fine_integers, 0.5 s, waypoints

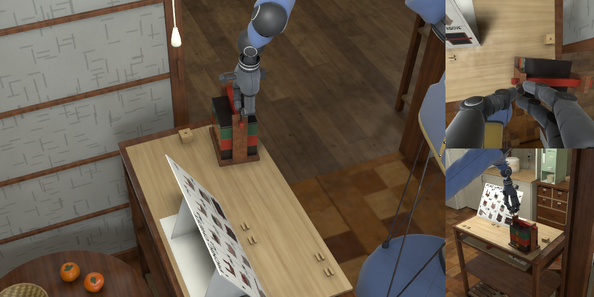R 734 -144 259, 4 -14 -99, 9 -99 14, 1, tips 0 -15 176, 15 15 178, -15 4 175. Base. Camera 951 1257 1478, -8 -71 -70, -99 12 -1
73415,-14409,25891,29945,1359,532,141,0,-1475,17597,1517,1456,17815,-1517,375,17511,0,0,0

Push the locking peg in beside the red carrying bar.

73421,-14376,24439,29944,1364,537,0,0,-826,17361,1517,372,17420,-1517,429,17498,2,1,3
